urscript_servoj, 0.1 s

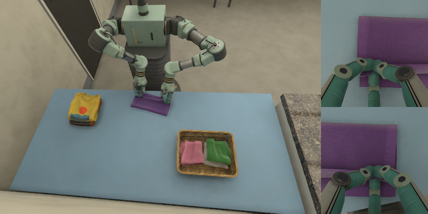R joints 118 -3 -132 126 -133 72 64, 430 -26 833, 46 -11 -88, -60 -77 -22, 0, tips 0 -7 147, 5 1 147, -9 6 148. L joints 103 43 -121 132 -149 74 8, 475 167 833, 46 -11 -88, 24 -94 24, 0, tips 0 4 147, 6 -3 146, -11 -7 145. Torso joints 280. Base. Camera 1083 248 1835, -49 -10 -87, -9 99 -7
servoj([2.0538, -0.0571, -2.3055, 2.1941, -2.3189, 1.2632, 1.1115]) # right
rq_move(255) # right
set_thumb([0.000, -0.007, 0.147]) # right
set_index([0.005, 0.001, 0.147]) # right
set_middle([-0.009, 0.006, 0.148]) # right
servoj([1.7939, 0.7484, -2.1038, 2.2965, -2.6045, 1.2972, 0.1343]) # left
rq_move(255) # left
set_thumb([0.000, 0.004, 0.147]) # left
set_index([0.006, -0.003, 0.146]) # left
set_middle([-0.011, -0.007, 0.145]) # left
set_torso([0.280])
set_base([0.000, 0.000, 0.0000])

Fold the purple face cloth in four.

servoj([2.0539, -0.0345, -2.3215, 2.1898, -2.3277, 1.2500, 1.0966]) # right
rq_move(161) # right
set_thumb([0.000, 0.026, 0.122]) # right
set_index([-0.034, -0.020, 0.106]) # right
set_middle([0.033, -0.019, 0.106]) # right
servoj([1.7893, 0.7231, -2.0921, 2.2686, -2.5902, 1.2940, 0.1327]) # left
rq_move(179) # left
set_thumb([0.000, -0.028, 0.122]) # left
set_index([-0.029, 0.017, 0.110]) # left
set_middle([0.023, 0.013, 0.114]) # left
set_base([-0.006, 0.005, 0.0018])
